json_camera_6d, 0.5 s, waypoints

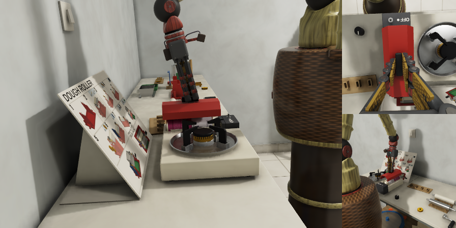R 65 -66 954, 28 93 25, 0 27 -96, 15. Base. Camera 371, -7 -96 -27
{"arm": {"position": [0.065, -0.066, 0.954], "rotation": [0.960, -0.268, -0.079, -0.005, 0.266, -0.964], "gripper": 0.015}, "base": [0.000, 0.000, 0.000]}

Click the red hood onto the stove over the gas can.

{"arm": {"position": [0.067, -0.031, 0.964], "rotation": [0.961, -0.265, -0.078, -0.004, 0.270, -0.963], "gripper": 0.000}, "base": [0.000, 0.000, 0.000]}
